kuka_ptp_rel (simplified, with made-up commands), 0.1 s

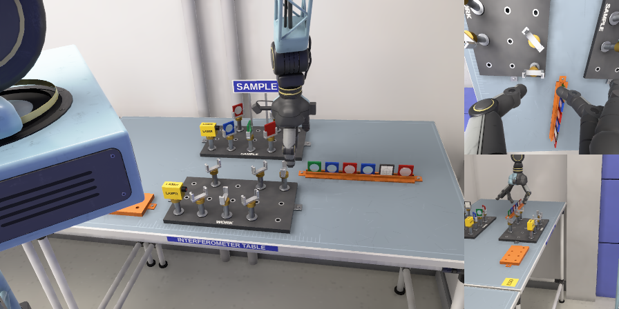R joints -18 72 21 87 -46 27 15, 661 391 132, 3 4 -100, 63 78 4, 57, tips 0 -41 176, 30 124 158, 0 39 178, -30 119 162. Torso joints 923. Base. Camera 131 -454 737, 33 79 -52, 90 -43 -10

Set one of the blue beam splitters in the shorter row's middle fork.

PTP_REL {A1 0.93, A2 1.55, A3 0.83, A4 -3.09, A5 0.38, A6 0.96, A7 -2.29}
GRIP(57.6)
SET_index({index_x 0.0, index_y 1.6, index_z -1.1})
SET_ring({ring_x 0.0, ring_y 2.8, ring_z -1.6})
